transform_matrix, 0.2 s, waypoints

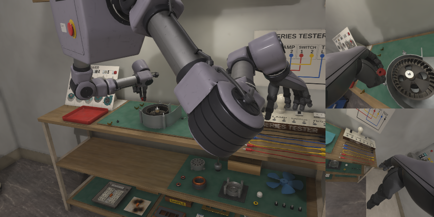R 380 -360 334, 0 0 -100, 100 0 0, 96, tips 15 -12 123, 26 105 124, 5 106 125, -16 106 122, -40 102 103. L 379 465 157, 0 0 -100, -34 -94 0, 21, tips 15 -30 124, 22 -65 125, 5 -66 125, -12 -43 56, -28 -40 51. Base. Camera -295 -772 667, 50 78 -38, 82 -56 -8
right matrix: -0.001 1.000 -0.001 0.380 1.000 0.001 -0.004 -0.360 -0.004 -0.001 -1.000 0.334; gripper: 0.096; thumb: 0.015 -0.012 0.123; index: 0.026 0.105 0.124; middle: 0.005 0.106 0.125; ring: -0.016 0.106 0.122; little: -0.040 0.102 0.103
left matrix: 0.940 -0.342 0.005 0.379 -0.342 -0.940 0.000 0.465 0.004 -0.002 -1.000 0.157; gripper: 0.021; thumb: 0.015 -0.030 0.124; index: 0.022 -0.065 0.125; middle: 0.005 -0.066 0.125; ring: -0.012 -0.043 0.056; little: -0.028 -0.040 0.051
base: 0.000 0.000 0.000

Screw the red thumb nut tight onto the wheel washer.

right matrix: -0.002 1.000 -0.001 0.380 1.000 0.002 -0.002 -0.360 -0.002 -0.001 -1.000 0.335
left matrix: 0.940 -0.342 0.006 0.417 -0.342 -0.940 0.001 0.436 0.005 -0.003 -1.000 0.162; gripper: 0.006; thumb: 0.016 -0.044 0.119; index: 0.021 -0.058 0.123; middle: 0.005 -0.057 0.122; ring: -0.012 -0.042 0.056; little: -0.027 -0.040 0.051
